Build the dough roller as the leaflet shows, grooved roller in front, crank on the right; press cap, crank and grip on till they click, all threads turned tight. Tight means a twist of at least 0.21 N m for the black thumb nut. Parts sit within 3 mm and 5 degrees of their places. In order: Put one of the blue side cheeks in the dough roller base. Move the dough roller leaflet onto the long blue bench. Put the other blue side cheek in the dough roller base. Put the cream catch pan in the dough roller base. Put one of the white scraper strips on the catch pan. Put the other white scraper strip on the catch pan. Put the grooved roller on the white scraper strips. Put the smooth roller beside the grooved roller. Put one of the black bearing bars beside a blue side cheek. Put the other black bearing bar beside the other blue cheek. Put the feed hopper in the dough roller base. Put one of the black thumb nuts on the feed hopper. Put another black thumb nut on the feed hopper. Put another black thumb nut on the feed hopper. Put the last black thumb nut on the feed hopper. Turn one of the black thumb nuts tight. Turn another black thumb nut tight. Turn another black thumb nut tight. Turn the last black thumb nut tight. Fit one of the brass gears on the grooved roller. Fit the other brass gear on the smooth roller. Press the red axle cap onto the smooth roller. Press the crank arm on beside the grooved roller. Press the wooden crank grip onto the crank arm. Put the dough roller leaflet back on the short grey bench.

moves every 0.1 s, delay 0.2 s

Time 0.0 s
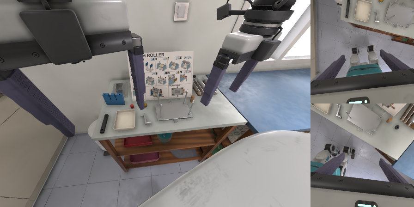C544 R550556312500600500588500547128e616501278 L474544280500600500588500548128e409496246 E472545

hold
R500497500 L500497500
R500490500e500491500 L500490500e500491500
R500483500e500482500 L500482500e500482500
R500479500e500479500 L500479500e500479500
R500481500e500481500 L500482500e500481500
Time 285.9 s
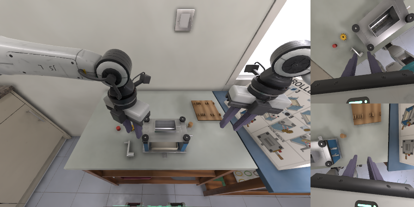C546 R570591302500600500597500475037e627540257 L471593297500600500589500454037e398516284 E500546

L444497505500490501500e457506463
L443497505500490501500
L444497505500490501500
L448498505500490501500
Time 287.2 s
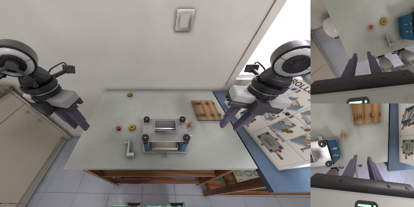C546 R570590302500600500597500475037e627540257 L425590301500600500598500481037e367525252 E500546

B500500517
B500500530
R499500500 B500500541
R499500500500499500500 L499500500 B500500551
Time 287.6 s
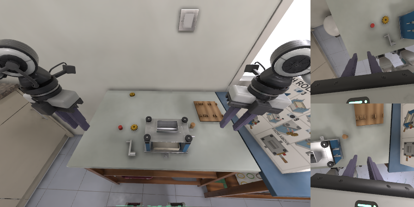C546 R570590302500600500597500475037e627540257 L425590301500600500598500481037e367525252 E500546

L499500499 B500500559
R499500500 B500500565
B500500570
B500500574
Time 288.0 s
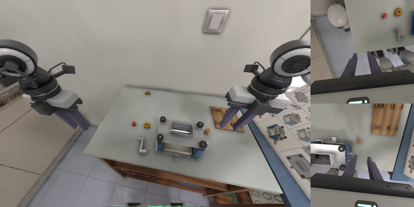C546 R569591302500600500597500476037e627540257 L424590300500600500598500481037e367525252 E500546

B500500575
B500500573
B500500569
L500500500 B500500564
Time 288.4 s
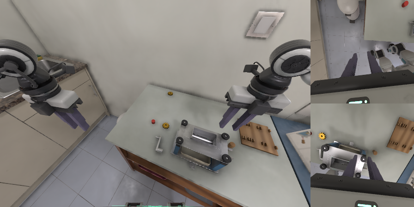C546 R569591302500600500597500475037e627540257 L424590300500600500598500481037e367525251 E500546

B500500558
B500500549
B500500538
R501500500 L501500500 B500500527
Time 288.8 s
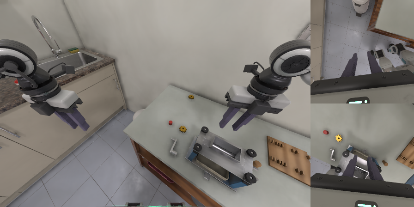C546 R569591302500600500597500475037e627540257 L424590300500600500598500481037e367525251 E500546

L501500501 B500500516
R501500500 L501500501
hold
hold
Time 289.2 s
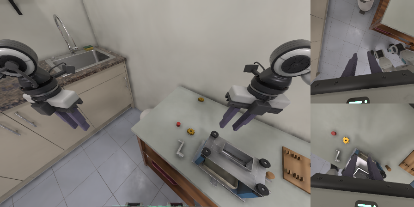C546 R570590302500600500597500475037e628540257 L425590301500600500598500481037e367525252 E500546

hold
hold
R497502509501493499500
R495504519501485499516
R498508529502474498500
